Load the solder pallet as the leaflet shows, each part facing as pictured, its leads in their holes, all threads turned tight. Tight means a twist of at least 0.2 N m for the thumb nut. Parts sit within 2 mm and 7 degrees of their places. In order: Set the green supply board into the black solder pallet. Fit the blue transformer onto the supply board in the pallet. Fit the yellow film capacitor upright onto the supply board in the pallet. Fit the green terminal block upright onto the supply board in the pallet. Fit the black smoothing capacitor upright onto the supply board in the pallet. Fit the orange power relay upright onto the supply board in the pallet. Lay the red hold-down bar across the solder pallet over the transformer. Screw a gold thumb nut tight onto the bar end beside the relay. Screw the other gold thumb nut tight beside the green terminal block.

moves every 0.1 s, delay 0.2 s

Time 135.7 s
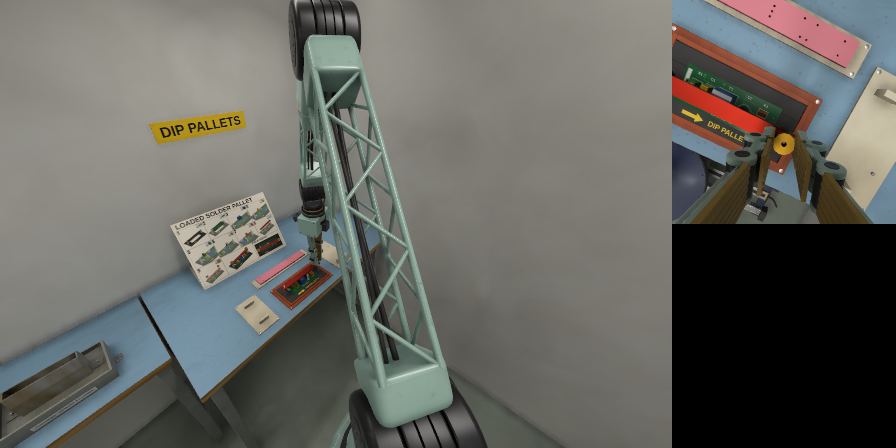C535 R476681444500600500545500589024e491494386

R500500500500540500500
R500500500500541500500
R500500500500541500500
R500500500500541500500
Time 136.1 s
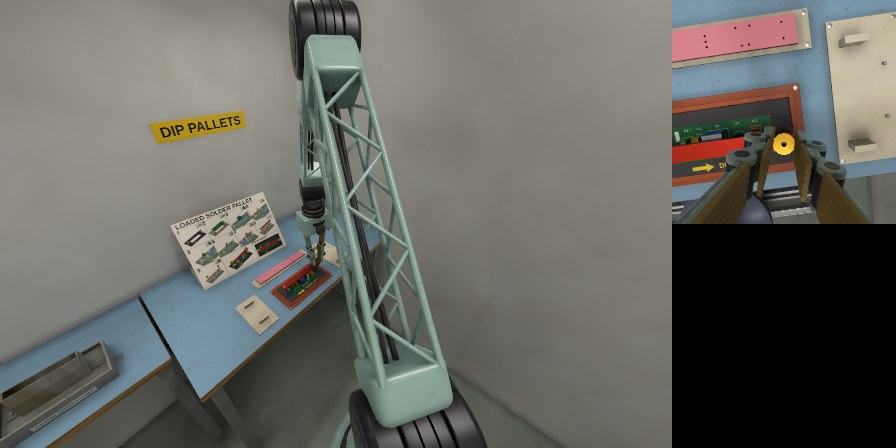C535 R476681444500600501588500547024e492494386

R500500500500540500500
R500500500500540501500
R500500500500541501500
R500500500500541500500
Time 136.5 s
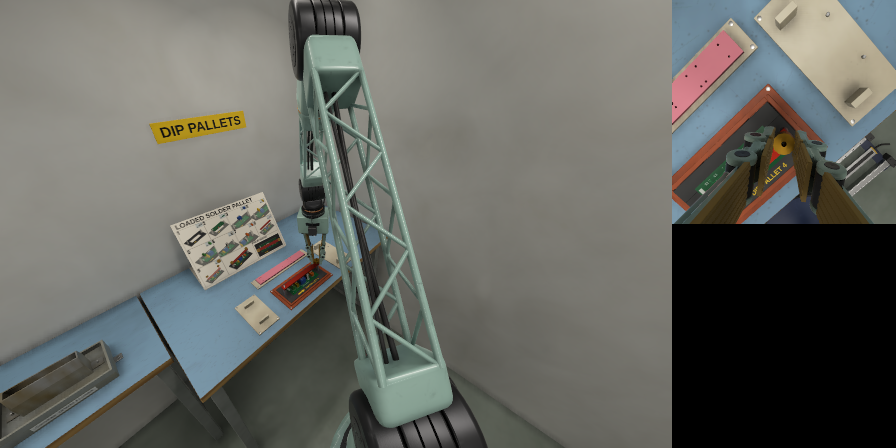C535 R476681444500600500599500488024e491494386

R499500500500540501500
R500500500500540501500
R500500500500541501500
R500500500500541500500
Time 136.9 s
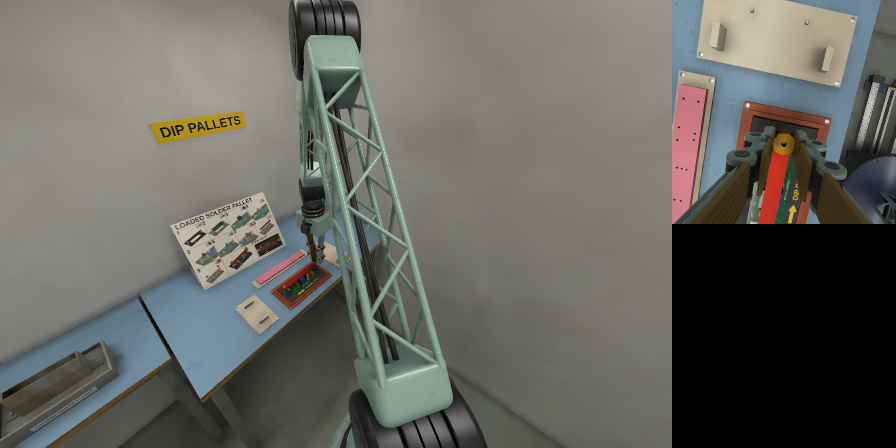C535 R476681444500600500575500433024e491494386

R500500500500541500500
R500500500500540500500
R500500499500540500500
R500500500500541500500
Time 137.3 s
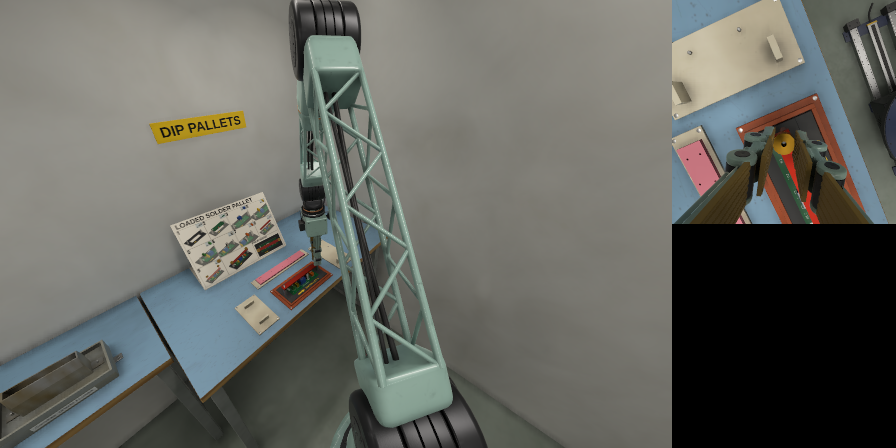C535 R476681444500600500522500402024e491494386

R500500500500541501500
R500500500500540500500
R500500500500540500500
R500500500500541500500
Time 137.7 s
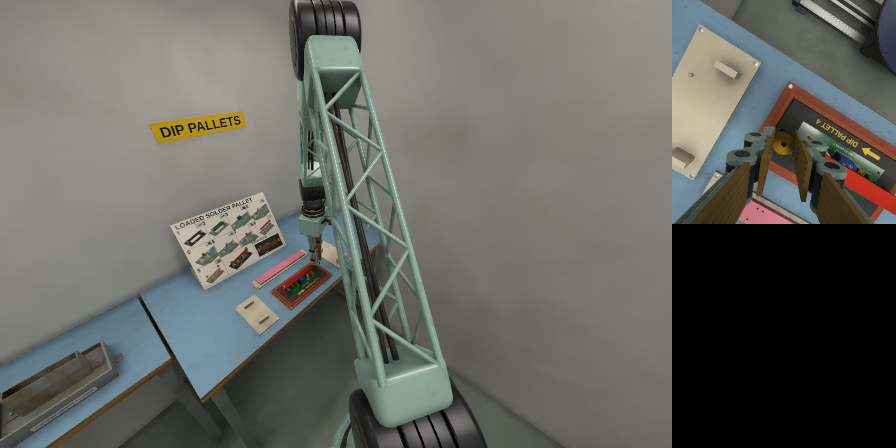C535 R476681444500600500463500407024e492494386

R500500500500541500500
R500500500500536500500
R500500500500520500500
R500500500500506500500
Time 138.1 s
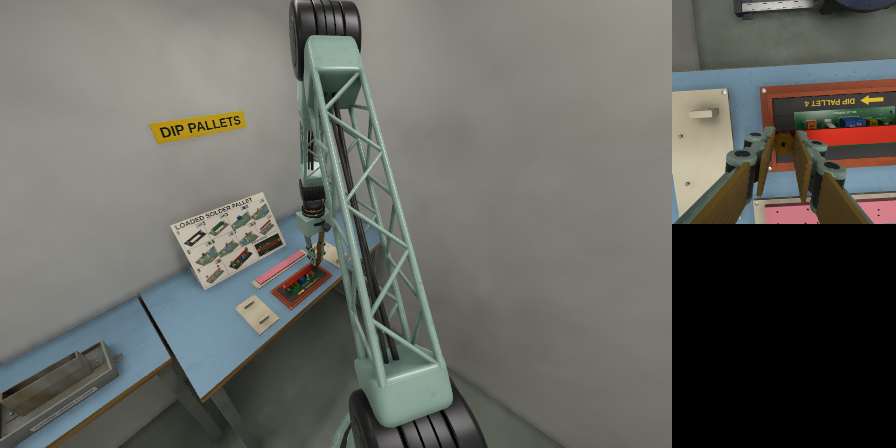C535 R476681444500600500416500445024e492494386

hold
hold
R500500500500498500510
R500500500500494500507
R500500500500481500500
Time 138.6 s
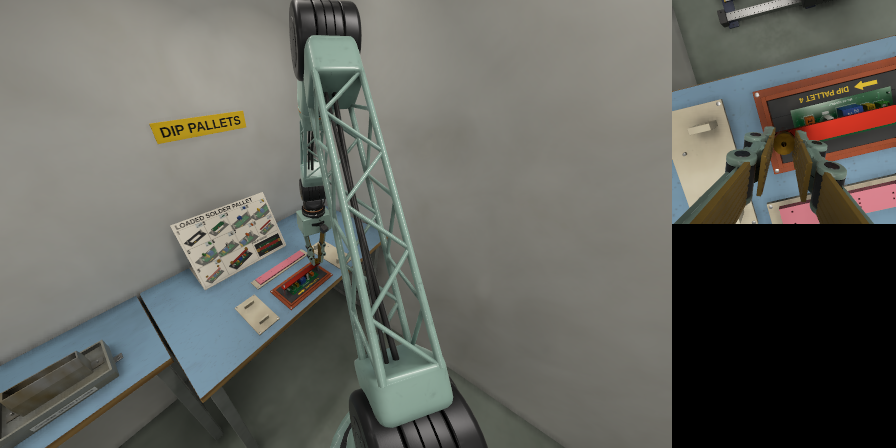C535 R476681444500600500411500454024e492494386

R500500500500467500500
R500500500500460500500
R500500500500459500500
R500500500500459500500
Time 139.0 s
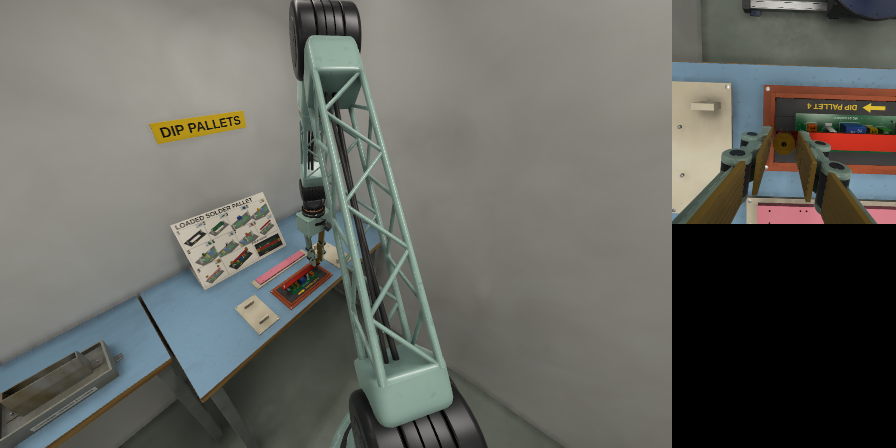C535 R476681444500600500432500427031e492494386

R500500500500459500500
R500500500500460500500
R500500500500460500500
R500500500500459500500
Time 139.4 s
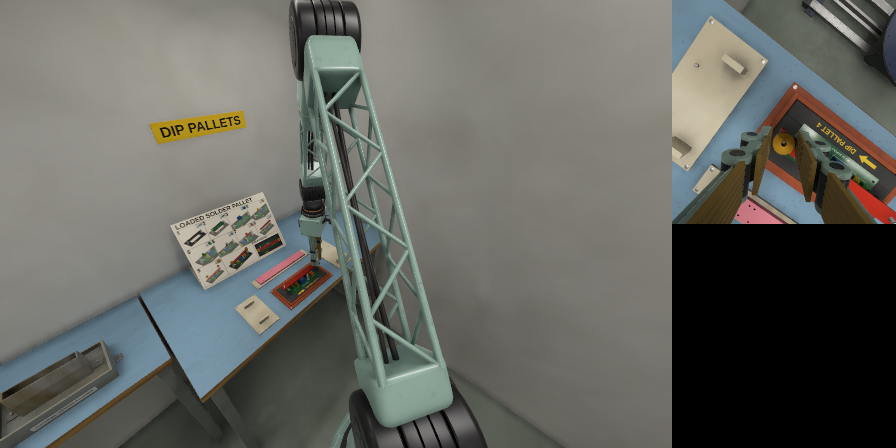C535 R476681444500600500487500401031e492494386

R500500500500459500500
R500500500500460500500
R500500500500460500500
R500500500500459500500
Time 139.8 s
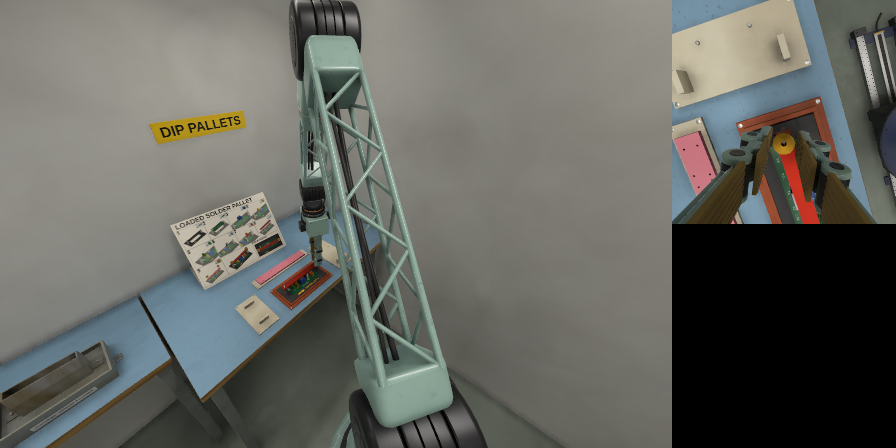C535 R476681444500600500546500411031e492494386

R500500500500459500500
R500500500500460500500
R500500500500460500500
R500500500500459500500
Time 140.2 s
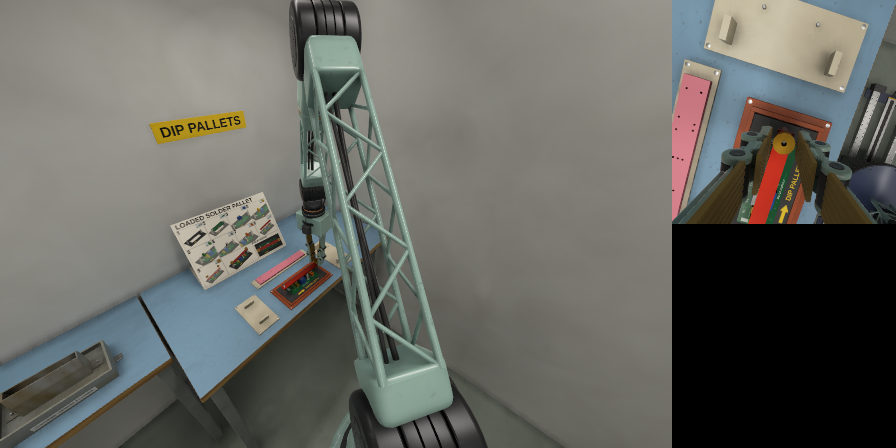C535 R476681444500600500585500447031e492494386

R500500500500459500500
R500500500500460500500
R500500500501460500500
R500500500501460500500
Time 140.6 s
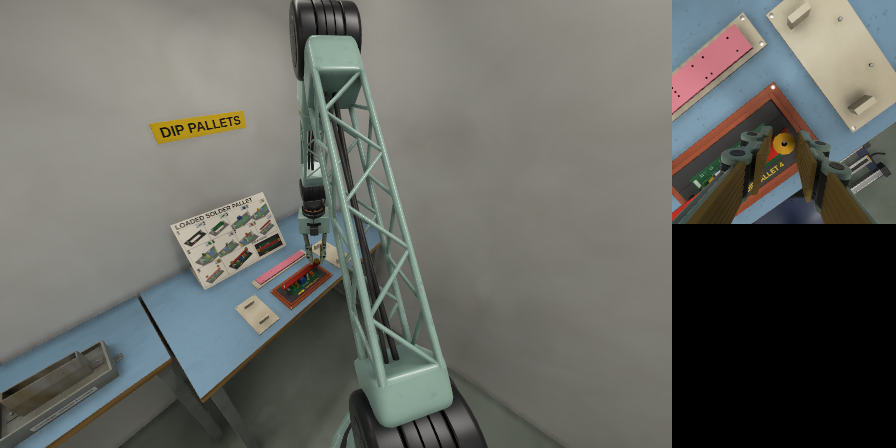C535 R476681443500600500599500513031e492494386

R500500500500459499500
R500500500500459499500
R500500500500459500500
R500499500500460500500
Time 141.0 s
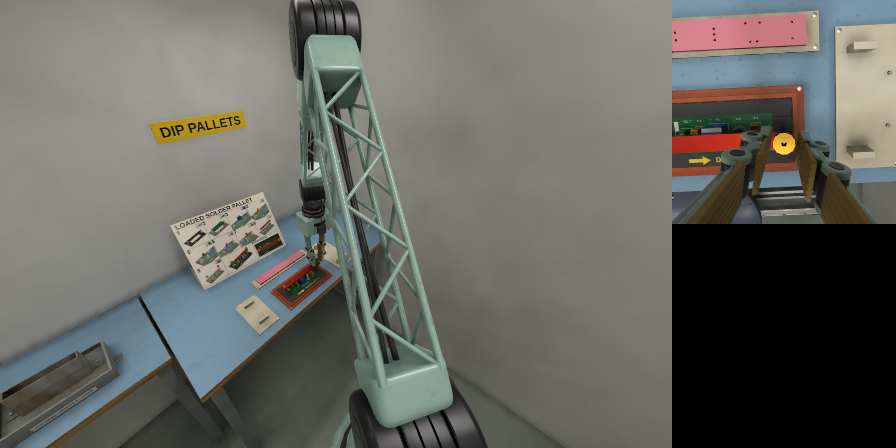C535 R476681444500600500574500568031e492494386

R500500500500460500500
R500500500500460500500
R500500500500459500500
R500500500500459500500
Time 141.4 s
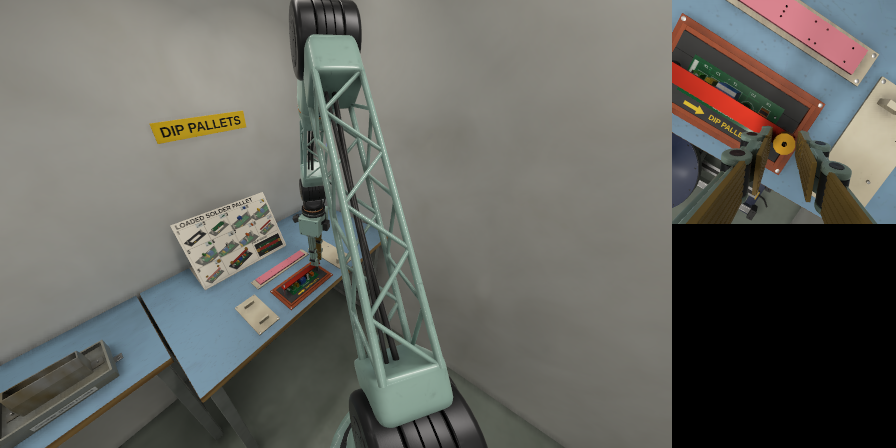C535 R476681443500600500522500598031e492494386

R500500500500460500500
R500500500500460500500
R500500500500459500500
R500500500500459500500
